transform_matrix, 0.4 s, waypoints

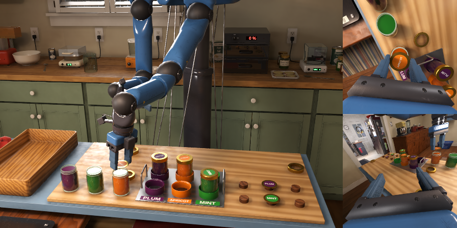R 383 157 184, 8 98 -17, 100 -8 0, 86. L 662 430 138, 2 -17 -99, -99 -13 0, 52. Base. Camera 1239 1386 731, -60 -71 -36, -76 65 -2
right matrix: 0.011 0.997 0.080 0.383 0.169 -0.080 0.982 0.157 0.986 0.003 -0.169 0.184; gripper: 0.086
left matrix: 0.132 -0.991 0.023 0.662 -0.976 -0.134 -0.169 0.430 0.171 0.000 -0.985 0.138; gripper: 0.052
base: 0.000 0.000 0.000

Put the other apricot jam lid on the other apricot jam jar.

right matrix: 0.010 0.997 0.079 0.383 0.169 -0.080 0.982 0.157 0.986 0.003 -0.169 0.184
left matrix: 0.132 -0.991 0.022 0.663 -0.976 -0.134 -0.171 0.429 0.172 0.001 -0.985 0.133; gripper: 0.042
